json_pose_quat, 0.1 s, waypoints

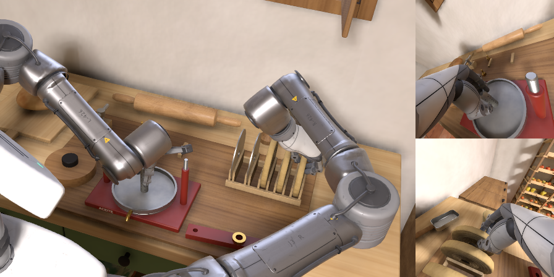R 727 -357 135, 37 1 -93, 2 -100 0, 13, tips 16 35 135, 25 65 136, 7 65 136, -11 65 132. L 562 5 89, 5 2 -100, -77 -64 -5, 29, tips 15 -28 134, 25 -74 135, 6 -73 135, -11 -73 131. Base. Camera -257 -379 929, 75 21 -62, 33 -94 7
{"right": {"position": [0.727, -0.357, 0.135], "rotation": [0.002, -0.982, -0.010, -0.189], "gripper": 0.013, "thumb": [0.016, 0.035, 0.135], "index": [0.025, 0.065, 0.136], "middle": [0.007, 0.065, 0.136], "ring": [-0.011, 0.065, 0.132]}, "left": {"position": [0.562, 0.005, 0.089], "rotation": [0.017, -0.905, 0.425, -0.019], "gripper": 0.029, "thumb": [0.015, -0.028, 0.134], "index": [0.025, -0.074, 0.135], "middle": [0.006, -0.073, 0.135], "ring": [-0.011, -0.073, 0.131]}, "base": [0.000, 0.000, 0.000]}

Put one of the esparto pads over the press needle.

{"right": {"rotation": [0.000, -0.982, -0.014, -0.188], "gripper": 0.000, "thumb": [0.017, 0.042, 0.133], "index": [0.024, 0.061, 0.135], "middle": [0.007, 0.062, 0.135], "ring": [-0.011, 0.059, 0.132]}, "left": {"position": [0.563, 0.005, 0.089], "gripper": 0.030, "index": [0.025, -0.075, 0.135]}}
